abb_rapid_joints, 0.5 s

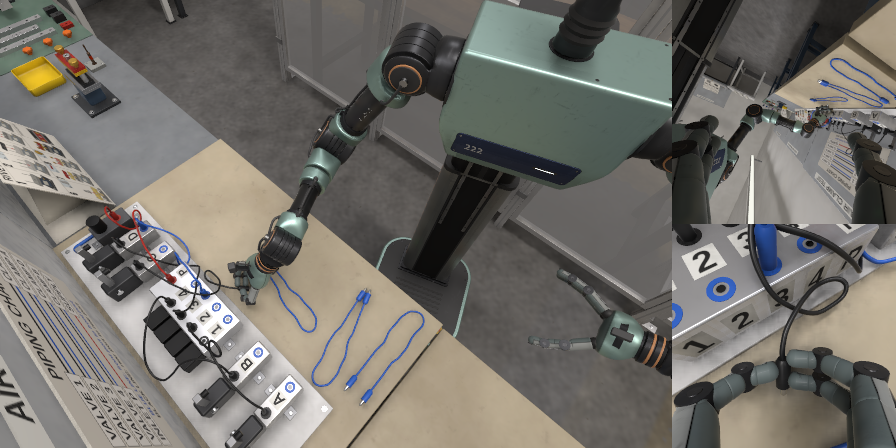R joints -7 28 95 -2 -70 149, 463 -497 839, 34 -46 -82, -78 -62 3, 7, tips 0 -13 129, 12 11 130, -12 11 130. L joints -14 50 115 -62 86 27, 301 188 1058, -23 -91 -35, 93 -10 -36, 126, tips 0 75 145, 12 -74 147, -12 -74 147. Torso joints 803. Base. Camera 693 -143 1780, -48 -18 -86, -39 92 2
T_ROB_R: MoveAbsJ [-6.5,28.3,95.3,-1.9,-70.0,149.5], vmax, fine, tool0;
T_ROB_R: g_MoveTo 7.0;
T_ROB_R: Set_thumb [0.0,-13.4,129.0];
T_ROB_R: Set_index [11.5,10.5,130.2];
T_ROB_R: Set_middle [-11.5,10.8,130.1];
T_ROB_L: MoveAbsJ [-14.3,50.0,115.3,-62.5,86.3,26.7], vmax, fine, tool0;
T_ROB_L: g_MoveTo 126.1;
T_ROB_L: Set_thumb [0.0,75.1,145.5];
T_ROB_L: Set_index [11.5,-74.1,146.5];
T_ROB_L: Set_middle [-11.5,-74.1,146.5];
Set_torso [803.2];
Set_base [0.0,0.0,0.0];

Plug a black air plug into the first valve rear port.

T_ROB_R: MoveAbsJ [-7.7,30.2,99.5,-0.5,-70.6,148.6], vmax, fine, tool0;
T_ROB_R: g_MoveTo 0.0;
T_ROB_R: Set_thumb [0.0,1.8,119.3];
T_ROB_R: Set_index [11.5,-2.0,123.0];
T_ROB_R: Set_middle [-11.5,-3.1,122.4];
T_ROB_L: MoveAbsJ [-14.3,50.1,115.4,-62.5,86.2,26.7], vmax, fine, tool0;
Set_base [0.1,0.0,0.0];
